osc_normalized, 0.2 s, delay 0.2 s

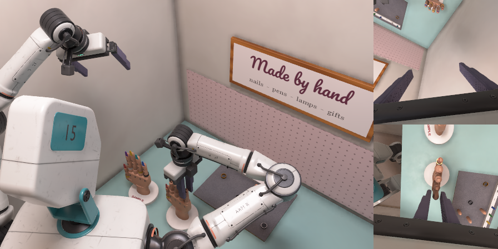R 330 -224 997, 0 0 -100, 80 -59 0, 25. L 495 15 1380, 56 -10 -82, -5 99 -15, 128. Base. Camera -338 -342 1930, 73 11 -68, 9 -99 -6

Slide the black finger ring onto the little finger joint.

[-0.001, 0.000, 0.063, 0.000, 0.000, 0.000, 0.52, 0.000, 0.000, 0.000, 0.000, 0.000, 0.000, -1.00, 0.000, 0.000, 0.000]
